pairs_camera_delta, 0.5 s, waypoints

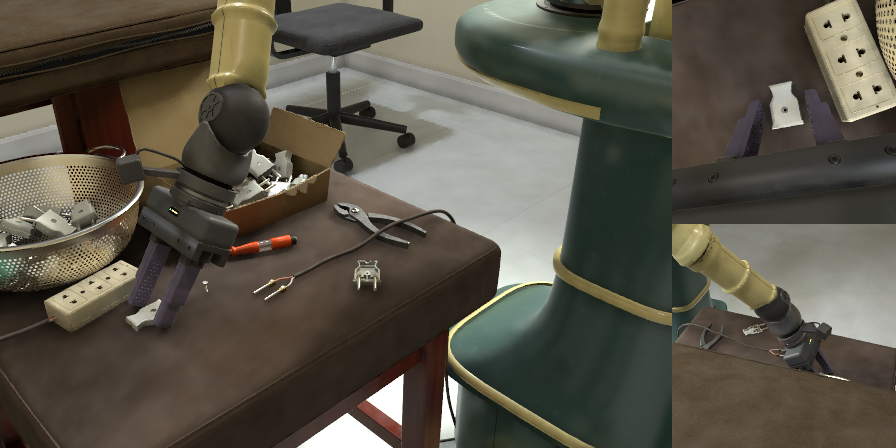R -201 89 765, -41 91 6, -68 -35 64, 43. Camera 464, -2 -87 -49

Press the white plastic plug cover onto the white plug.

position x=+0 y=-3 z=-4 rotation rx=+0.3 ry=+0.1 rz=-0.1 grip=-43
